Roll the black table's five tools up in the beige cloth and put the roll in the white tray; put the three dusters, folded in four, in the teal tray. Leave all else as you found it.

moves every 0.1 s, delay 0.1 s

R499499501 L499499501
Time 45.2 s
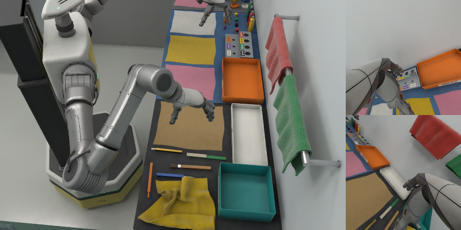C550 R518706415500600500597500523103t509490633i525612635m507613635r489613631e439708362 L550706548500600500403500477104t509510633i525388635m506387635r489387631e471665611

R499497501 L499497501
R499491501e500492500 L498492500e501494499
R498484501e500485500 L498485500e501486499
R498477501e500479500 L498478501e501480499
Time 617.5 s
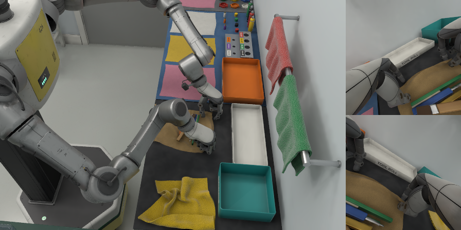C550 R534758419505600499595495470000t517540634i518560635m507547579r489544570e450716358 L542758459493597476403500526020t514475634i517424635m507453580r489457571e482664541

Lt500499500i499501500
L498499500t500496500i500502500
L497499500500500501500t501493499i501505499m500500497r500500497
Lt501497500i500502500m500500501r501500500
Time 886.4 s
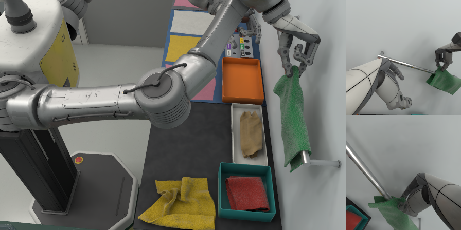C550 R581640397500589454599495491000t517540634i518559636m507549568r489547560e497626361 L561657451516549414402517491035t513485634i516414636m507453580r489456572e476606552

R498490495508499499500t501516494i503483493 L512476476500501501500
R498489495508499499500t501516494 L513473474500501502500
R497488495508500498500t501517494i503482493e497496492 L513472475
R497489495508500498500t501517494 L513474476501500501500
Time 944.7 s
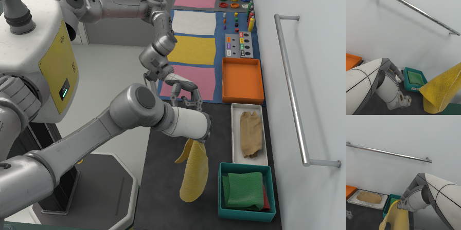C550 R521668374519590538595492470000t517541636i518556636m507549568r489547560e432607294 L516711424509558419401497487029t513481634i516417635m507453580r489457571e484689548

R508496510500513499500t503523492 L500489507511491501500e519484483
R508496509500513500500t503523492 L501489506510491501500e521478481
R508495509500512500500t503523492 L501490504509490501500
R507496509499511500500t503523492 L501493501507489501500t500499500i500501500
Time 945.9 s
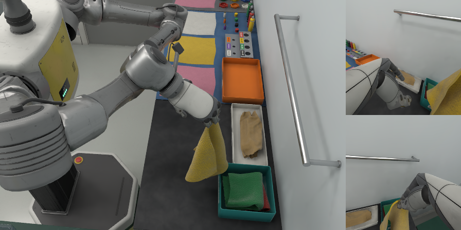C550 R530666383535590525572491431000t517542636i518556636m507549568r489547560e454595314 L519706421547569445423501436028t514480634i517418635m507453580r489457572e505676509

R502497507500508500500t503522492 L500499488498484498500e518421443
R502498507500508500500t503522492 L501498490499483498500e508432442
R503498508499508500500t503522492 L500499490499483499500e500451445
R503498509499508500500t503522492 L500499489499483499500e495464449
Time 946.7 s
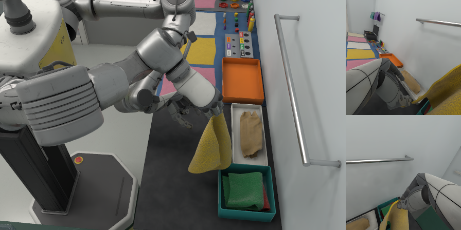C550 R534664388540590517554492416000t517542636i518556636m507549568r489547560e463589328 L521706412572563470461500408028t514480634i517418635m507453580r489457572e506639467

R500498505t503522492 L500500495499492499500e494494482
R500498503499502500500t503522492 L499499498e497495492
Rt503522492
Rt503522492 L499499501
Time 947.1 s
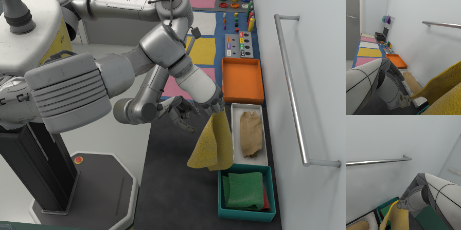C550 R534664389540590514550491414000t517542636i518556636m507549568r489547560e464588331 L521706410575561476470500405028t514480634i517418635m507453580r489457572e504637462

Rt503522492
Rt503522492
Rt503522492
Rt503522492
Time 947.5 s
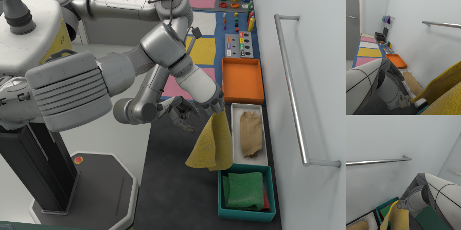C550 R534664389540590514550491414000t517542636i518556636m507549568r489547560e464588331 L521706410575562476470500405028t514480634i517418635m507453580r489457572e504637462

Rt503522492
Rt503522492
Rt503522492
Rt503522492
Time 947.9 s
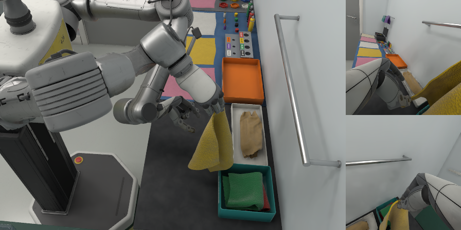C550 R534664389540590514550491414000t517542636i518556636m507549568r489547560e464588331 L521706410575562476470500405028t514480634i517418635m507453580r489457572e504637462

Rt503522492
Rt503522492
Rt503522492
Rt503522492
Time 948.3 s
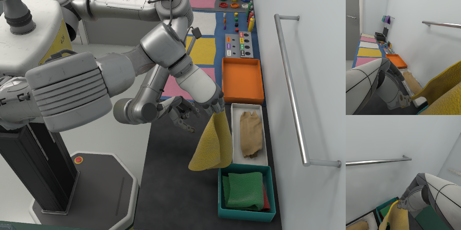C550 R534664389540590514550491414000t517542636i518556636m507549568r489547560e464588331 L521706410575562476470500405028t514480634i517418635m507453580r489457572e504637462

Rt503522492
Rt503522492
Rt503522492
Rt503522492
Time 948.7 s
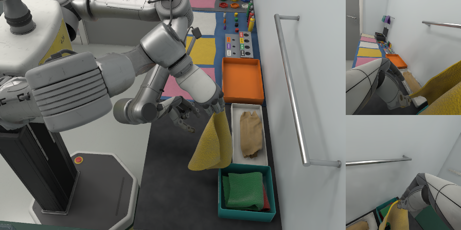C550 R534664389540590514550491414000t517542636i518556636m507549568r489547560e464588331 L521706410575562476470500405028t514480634i517418635m507453580r489457572e504637462

Rt503522492
Rt503522492
Rt503522492
Rt503522492
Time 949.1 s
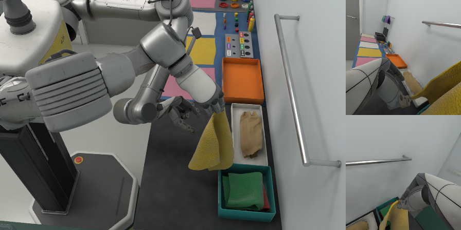C550 R534664389540590514550491414000t517542636i518556636m507549568r489547560e464588331 L521706410575562476470500405028t514480634i517418635m507453580r489457572e504637462

Rt503522492
Rt503522492
Rt503522492
Rt503522492
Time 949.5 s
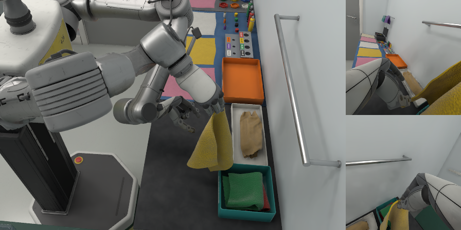C550 R534664389540590514550491414000t517542636i518556636m507549568r489547560e464588331 L521706410575562476470500405028t514480634i517418635m507453580r489457572e504637462

Rt503522492
Rt503522492
Rt503522492
Rt503522492
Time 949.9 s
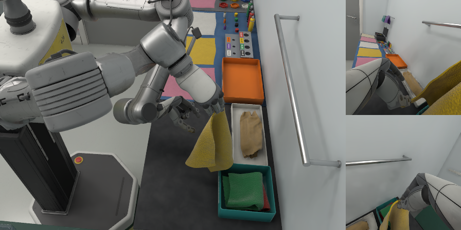C550 R534664389540590514550491414000t517542636i518556636m507549568r489547560e464588331 L521706410575562476470500405028t514480634i517418635m507453580r489457572e504637462

Rt503522492
Rt503522492
Rt503522492
Rt503522492
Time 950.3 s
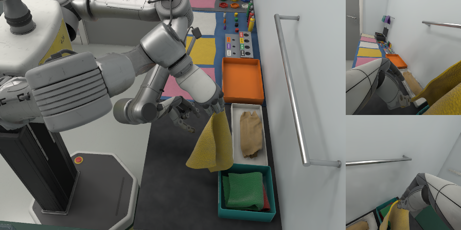C550 R534664389540590514550491414000t517542636i518556636m507549568r489547560e464588331 L521706410575562476470500405028t514480634i517418635m507453580r489457572e504637462

Rt503522492
Rt503522492
Rt503522492
Rt503522492
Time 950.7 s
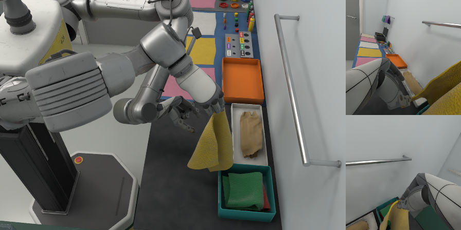C550 R534664389540590514550491414000t517542636i518556636m507549568r489547560e464588331 L521706410575562476470500405028t514480634i517418635m507453580r489457572e504637462

Rt503522492
Rt503522492
Rt503522492
Rt503522492
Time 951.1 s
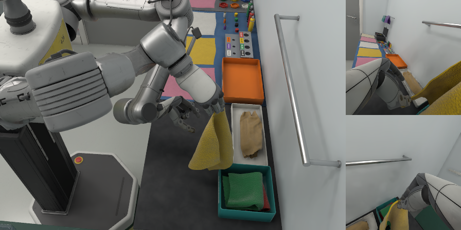C550 R534664389540590514550491414000t517542636i518556636m507549568r489547560e464588331 L521706410575562476470500405028t514480634i517418635m507453580r489457572e504637462

Rt503522492
Rt503522492
Rt503522492
Rt503522492
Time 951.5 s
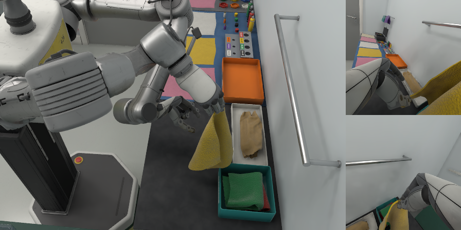C550 R534664389540590514550491414000t517542636i518556636m507549568r489547560e464588331 L521706410575562476470500405028t514480634i517418635m507453580r489457572e504637462

Rt503522492
Rt503522492
Rt503522492 L499500501t500499500
Rt503522492 L500502500t500494500i500505500m500500499r500500499e499496498
Rt503522492 L503506497t500499500i500501500m499500500e497494493
Rt503522492 L507510494t500497500i500503500m500500499e495494488
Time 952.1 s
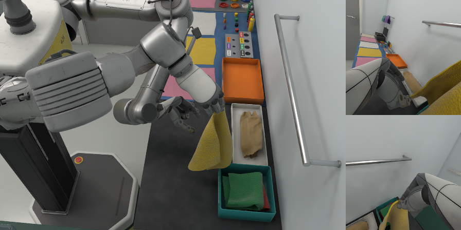C550 R535664389540590514550491414000t517542636i518556636m507549568r489547560e464588331 L521707410575562476470500405027t514479634i517419635m507453580r489457572e504636461

Rt503522492 L510513493t500501500i500499500m500500501e494495486
Rt503522492 L510515493t500501500e493496484
R499499502t503522492 L512514494t500498500i499503500e495500488
Rt503522492 L513513495t500498500i500502500m500500499
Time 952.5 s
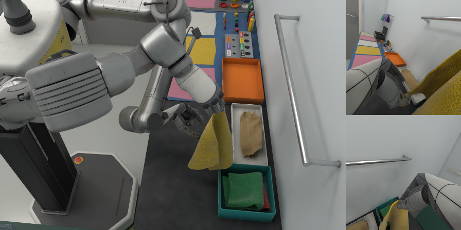C550 R535664389540590514550491414000t517542636i518556636m507549568r489547560e465588331 L526713406575561476470500405025t514478634i517420635m507453581r489457571e501634454

Rt503522492 L513512497t500492499i500508499m500500498r500500499
Rt503522492 L512511498t500499500i500502500m500499500r500500501
Rt503522492 L509507499t500497500i500504500r500499500
Rt503522492 L505503500t500492499i501508499m500500498r500499498
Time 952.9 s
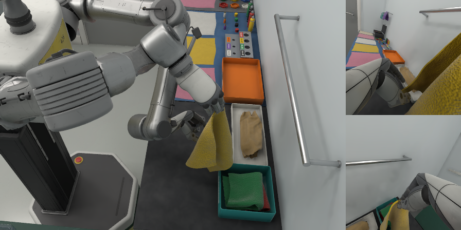C550 R535664389540590514550491414000t517542636i518556636m507549568r489547560e465588331 L532719404575562477470500405018t515473634i516425635m507453579r489457571e501638453

Rt503522492 L501501501t500499500i500502500m500500501r500499500
Rt503522492 Lt499503500i499497500r500501501
Rt503522492 Lm500500502
Rt503522492
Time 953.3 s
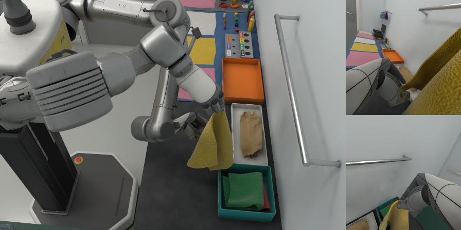C550 R534664389540590514550491414000t517542636i518556636m507549568r489547560e465588331 L533719404575562476470500405017t515472634i516426635m507453580r489456571e501638453

Rt503522492 Li500499500
Rt503522492
Rt503522492
Rt503522492
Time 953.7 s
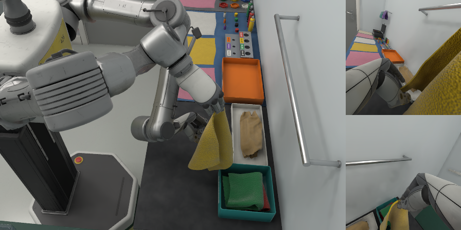C550 R535664389540590514550491414000t517542636i518556636m507549568r489547560e465588331 L533719404575562476470500405020t514475634i516424635m507453580r489457572e501638453

Rt503522492 Lt500498500i500502500
Rt503522492 Lt501496500i500504500
Rt503522492
Rt503522492 Li500504500
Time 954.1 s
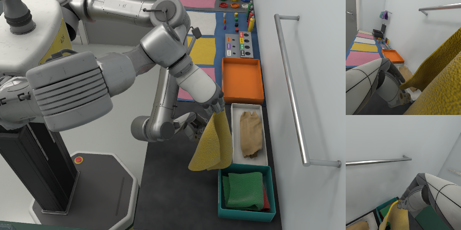C550 R535664389540590514550491414000t517542636i518556636m507549568r489547560e465588331 L533719404575562476470500405016t515472634i516427635m507453580r489457572e501638453

Rt503522492 Lt500497500i500504500
Rt503522492 Lt500498501i500504500
Rt503522492 Lt500498501i500504500
Rt503522492 Lt500497500i500504500
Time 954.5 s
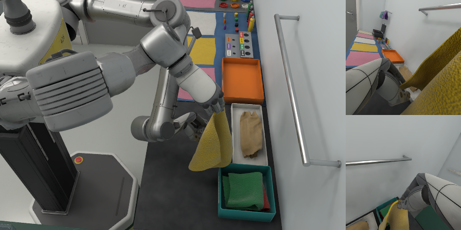C550 R535664389540590514550491414000t517542636i518556636m507549568r489547560e465588331 L533719404575562476470500405011t515469634i517431635m507453580r489457572e501638453

Rt503522492 Lt501495500i500504500
Rt503522492 Lt501495500i500505500
Rt503522492 Lt501496500i501505500
Rt503522492 Lt501496500i501505500
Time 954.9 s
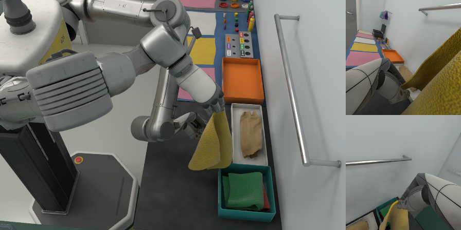C550 R535664389540590514550491414000t517542636i518556636m507549568r489547560e465588331 L533719404575562476470500405004t516464634i517436636m507453580r489457572e501638453

Rt503522492 Lt501496500i501505500
Rt503522492 Lt501496500i500505500
Rt503522492 Lt501496500i500505500
Rt503522492 Lt501495500i501505499
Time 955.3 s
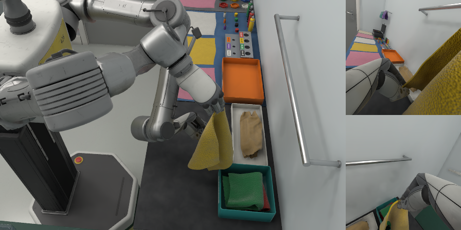C550 R535664389540590514550491414000t517542636i518556636m507549568r489547560e465588331 L533719404575562476470500405000t517461635i518441636m507453580r489457572e501638453

Rt503522492 Lt501494500i501506499
Rt503522492 Lt501493499i501507498
Rt503522492 Lt501496499i500504499
Rt503522492 Lt502488496i502511496m500500498r500500499
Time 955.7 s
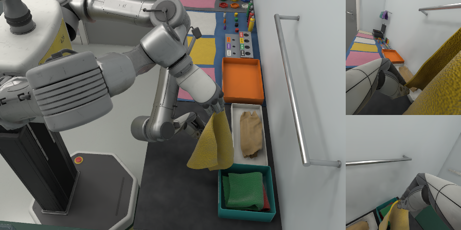C550 R535664389540590514550491414000t517542636i518556636m507549568r489547560e465588331 L533719404575562476470500405000t517459636i518442636m507453580r489457572e501638453

Rt503522492 Lt502482494i503518494m500500496r500500497
Rt503522492 Lt503478492i504521492
Rt503522492 Lt502478492m500500497r500500497
Rt503522492 Lt503478492m500500497r500500497
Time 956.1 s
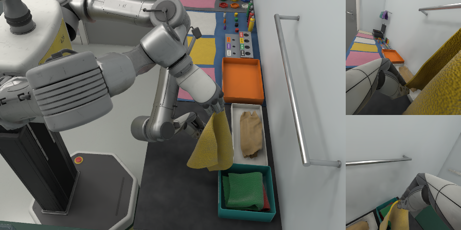C550 R535664389540590514550491414000t517542636i518556636m507549568r489547560e465588331 L533719404575562476470500405000t517460635i518444636m507453576r489457569e501638453

Rt503522492 Lt503478492m500500497r500500497
Rt503522492 Lt503477492m500500497r500500497
Rt503522492 Lt503477492m500500497r500499497
Rt503522492 Lt503477492m500500497r500499497
Rt503522492 Lt503477492m500500497r500499497
Rt503522492 Lt503477492m500500497
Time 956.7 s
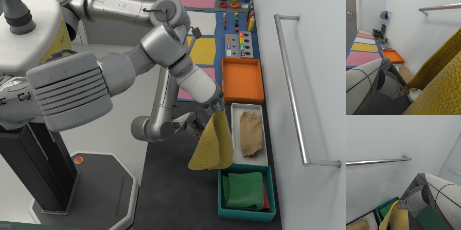C550 R535664389540590514550491414000t517542636i518556636m507549568r489547560e465588331 L533719404575562476470500405000t517460636i518444636m507453570r489456562e501638453

Rt503522492 Lt503477492m500499498r500499498
Rt503522492 Lt503477492m500499498
Rt503522492 Lt503477492r500498499
R498499501501499500500t503522492 L499498502t503477492i504520492m500499499
R498499500501498499500t503522492 L500496503500501501500t503477492
R499498497500496498500t503522492 L500491506501505503500t503477492
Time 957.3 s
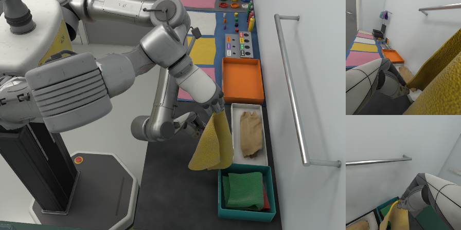C550 R534664389541590516551492414000t517542636i518556636m507549568r489547560e464589330 L533719404575562476469500405000t517459636i518444636m507451568r489454561e501637454

R499498495500494498500t503522492 L501486509502509504500t503477492
R498497494501492497500t503522492 L502482512503511505500t503477492
R497497493501491496500t503522492 L502481513504512507500t503477492
R497497492501491496500t503522492 L502480513504512507500t503478492
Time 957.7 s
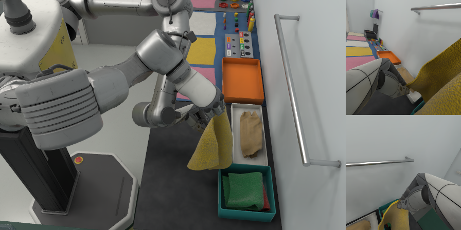C550 R534664386542588520560490420000t517542636i518556636m507549568r489547560e460592322 L534713408565569468455501411000t517459636i518443636m507451568r489453561e503627464

R498497491502490497500t503522492 L502480513504513507500t503478492
R498497491502490497500t503522492 L502480513504513506500t503478492
R498497492501490496500t503522492 L503479513504513506500t503478492
R498497492501490496500t503522492 L502479512504513506500t503478492
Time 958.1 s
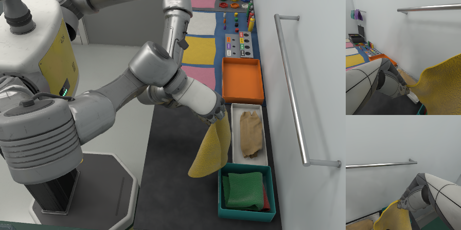C550 R534663383543586528570488430000t517542636i518556636m507549568r489547560e454597312 L535705413552576461439501421000t517459636i518443636m507451568r489453561e503616477

R499496492501490496500t503522492 L502478511505513506500t503478492
R499495491502490496500t503522492 L502476509507512505500t503478492
R499494490502490496500t503522492 L502474506508512504500t503478492
R499493490503490496500t503522492e479511482 L502472504509512503500t503478492
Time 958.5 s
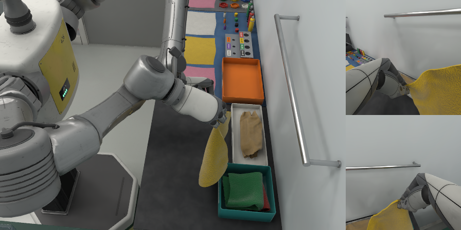C550 R534661379543583536579486440000t517542636i518556636m507549568r489547560e445603303 L535695416539584461425503433000t517459636i518444636m507451568r489453561e500607488

R499492490503490496500t503522492 L502471503510512503500t503478492
R499492491503490496500t503522492 L503472503511513503500t503478492
R499492491502490496500t503522492 L503472503511513502500t503478492
R500492491502490496500t503522492 L503471503510512502500t503478492
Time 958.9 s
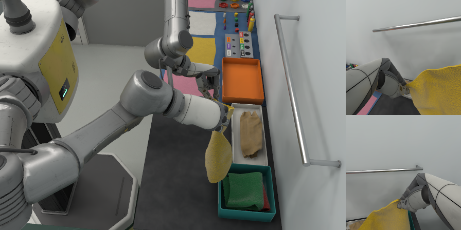C550 R534658375541579545586483452000t517542636i518556636m507549568r489547560e436607296 L536684417529591469414510449000t517459636i518444636m507451568r489453561e496598494

R500492490503490497500t503522492 L502471502510512502500t503478492
R500491490503490497500t503522492 L502471502511512502500t503478492
R500490490503490497500t503522492 L502469502511512502500t503478492
R502486491503490498500t503522492 L504465501511512502500t503478492
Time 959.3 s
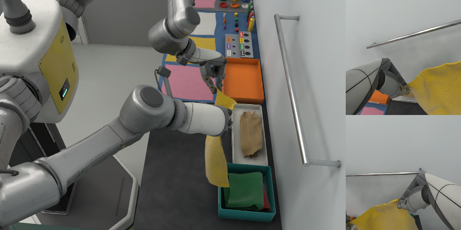C550 R534655371537576554591481464000t517542636i518556636m507549568r489547560e428611291 L537672418521595479407514467000t517459636i518444636m507451568r489453561e491591498

R504481492503490499500t503522492 L505461501512512501500t503478492e488485504
R505477492503491500500t503522492 L507458501512511500500t503478492e488485501
R506475492503491500500t503522492 L507456500512511500500t503478492e489487499
R506474492503491500500t503522492 L507455500512511500500t503478492
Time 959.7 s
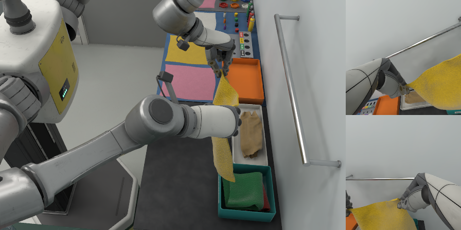C550 R536646367529573562596482477000t517542636i518556636m507549568r489547560e423609291 L540655418518598494402517486000t517459636i518444636m507451568r489453561e486585500

R506475492503491500500t503522492 L507456500513511500500t503478492
R506476492503491500500t503522492 L507458500512510500500t503478492
R505478494502492500500t503522492 L506463500510509500500t503478492
R503484497501495500500t503522492 L504473501507507500500t503478492
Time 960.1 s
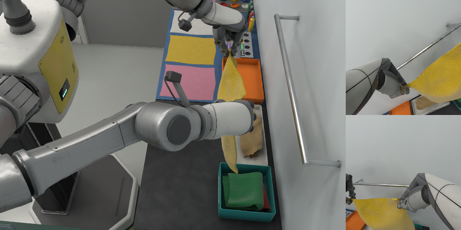C550 R539636363521569569598482489000t517542636i518556636m507549568r489547560e423603294 L543637418517598508402517503000t517459636i518444636m507451568r489453561e482581498

R500490499500497500500t503522492 L502484501505504500500t503478492
Rt503522492 L500492501t503478492
Rt503522492 Lt503478492
Rt503522492 Lt503478492
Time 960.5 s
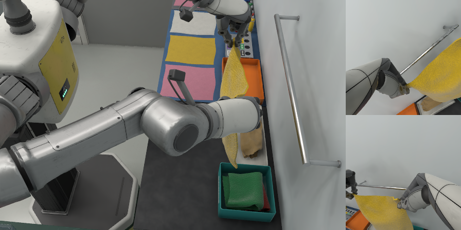C550 R539634363519569570598482491000t517542636i518556636m507549568r489547560e423603294 L544633418517598512402517508000t517459636i518444636m507451568r489453561e482580497

R499499502t503522492 Lt503478492
Rt503522492 Lt503478492
Rt503522492 Lt503478492
Rt503522492 Lt503478492
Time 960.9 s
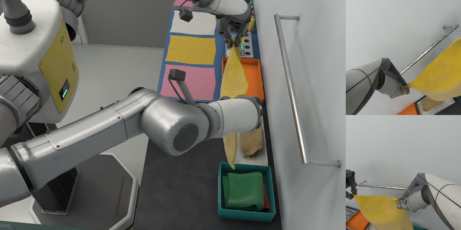C550 R540634363519569570598482491000t517542636i518556636m507549568r489547560e423603294 L544633418518598512402517508000t517459636i518444636m507451568r489453561e482580497

R498499502t503522492 Lt503478492
Rt503522492 Lt503478492
Rt503522492 Lt503478492
Rt503522492 Lt503478492
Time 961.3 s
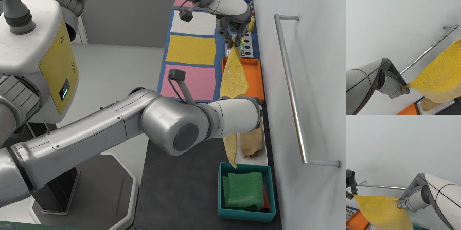C550 R539634363519569570598482491000t517542636i518556636m507549568r489547560e423603294 L544633418518598512402517508000t517459636i518444636m507451568r489453561e482580497

Rt503522492 Lt503478492
Rt503522492 Lt503478492
Rt503522492 Lt503478492
Rt503522492 Lt503478492
